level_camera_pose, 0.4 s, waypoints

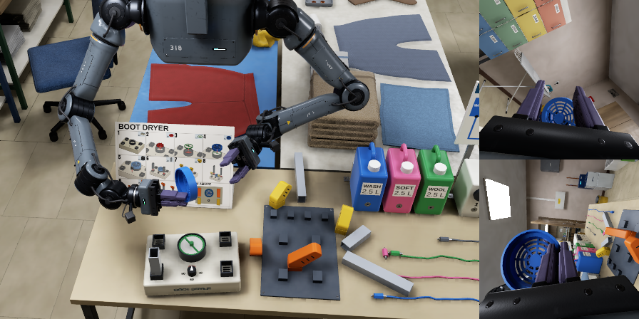R -157 1189 1071, 99 -7 -14, 3 96 -27, 8. L -23 1119 1114, -41 -15 -90, -46 -82 34, 48. Base. Camera 2383, 0 69 72, 100 0 0
R461797518599493486503596473008 L494780528459485410454418534048 B500500500

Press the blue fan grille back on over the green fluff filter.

R462791514598490485508599485000 L480781530461474412476410537048
